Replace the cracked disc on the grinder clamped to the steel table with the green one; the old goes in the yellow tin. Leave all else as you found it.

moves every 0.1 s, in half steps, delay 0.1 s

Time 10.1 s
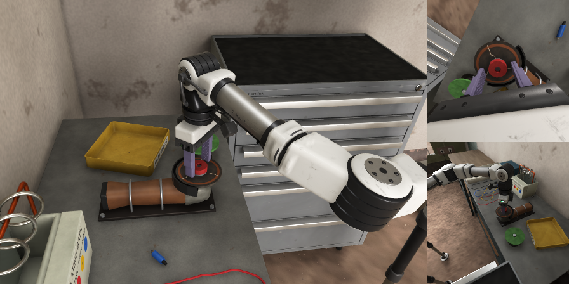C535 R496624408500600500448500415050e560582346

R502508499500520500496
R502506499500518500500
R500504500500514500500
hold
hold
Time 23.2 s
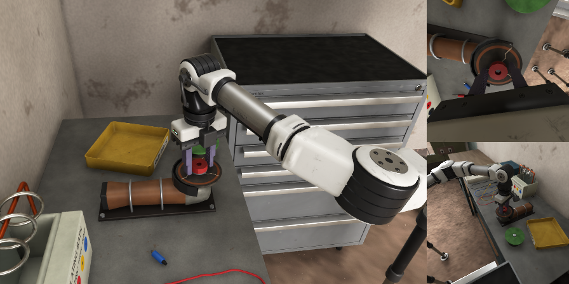C535 R496625408500600500589500546046e561578345

R500500500500616500500
R500500500500616500500
R500500500499616498500
R500500500499616498500
R500500500501616497500
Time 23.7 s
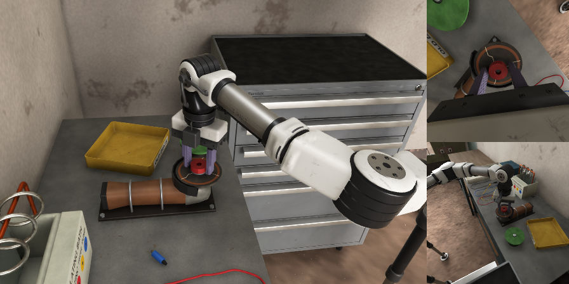C535 R496625408500600500585500447046e561580345

R500500500502616499500
R500500500502618499500e496512502
R500500500500618500500
R500500500500616500500
R500500500500616500500
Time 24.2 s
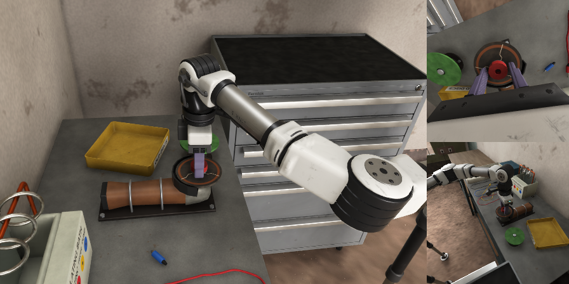C535 R496625408500600500496500400046e560582346

R500500500499610498488
R500500500499574498500
R500500500500534500500
hold
R500500500500502500500
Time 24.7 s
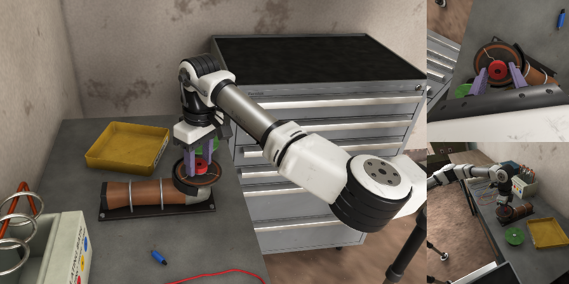C535 R496625408500600500437500423046e560583346

hold
hold
R500500500500500500493
R500500500500500500504
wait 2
R500500500500454500500
R500500500500406500500
R500500500500384500500
R500500500498384501500e502498499
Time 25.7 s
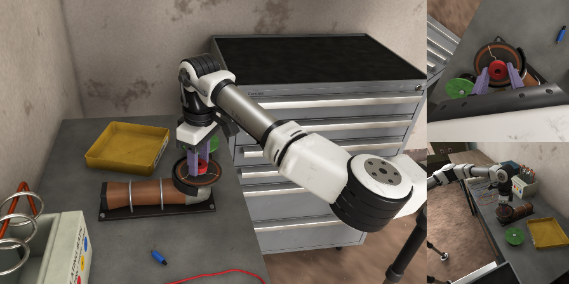C535 R496625408500600500463500407038e560582346

R500500500498384501500
R500500500498384501500
R500500500498384501500
R500500500498384501500
R501500502498384501500
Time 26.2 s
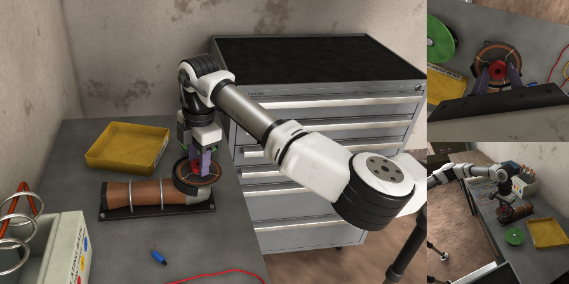C535 R496625408500600501561500421038e560581345

R499500503496384502500e499498503
R499500503498384501500
R499500503498384501500
R498500501498384501500
R498500501498384501500
